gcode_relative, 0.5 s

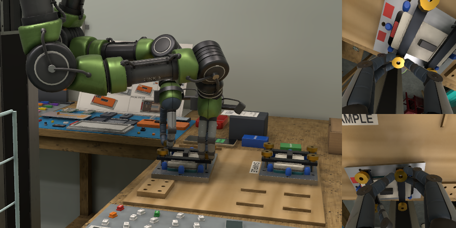R 431 44 63, -1 -1 -100, 11 -99 1, 17, tips 0 -16 144, 12 18 146, -12 19 146. L 315 114 63, 0 0 -100, 38 -92 0, 16, tips 0 18 144, 12 -15 146, -12 -16 146. Base. Camera 669 -1224 411, -25 95 -20, 97 26 3

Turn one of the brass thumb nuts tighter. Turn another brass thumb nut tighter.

T1 G91 G1 X0.8 Y-0.4 Z0.0 A0.4 B-0.1 C-21.4 S16.4
T1 M100 (thumb) 0.0 -18.1 8.0
T1 M100 (index) 0.0 15.6 5.0
T1 M100 (middle) 0.0 18.0 6.0
T2 G91 G1 X-1.0 Y-0.1 Z-0.1 A0.3 B-0.3 C-15.5 S17.1
T2 M100 (thumb) 0.0 16.7 5.9
T2 M100 (index) 0.0 -13.5 4.4
T2 M100 (middle) 0.0 -14.4 5.2
